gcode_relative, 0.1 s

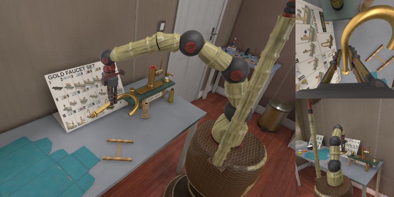R 611 365 153, 1 -7 -100, -100 1 -1, 24. Base. Camera -162 857 818, 57 -59 -57, -67 -74 9

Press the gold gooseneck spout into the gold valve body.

G91 G1 X0.6 Y-16.5 Z17.4 A-3.7 B-0.1 C0.5 S13.3
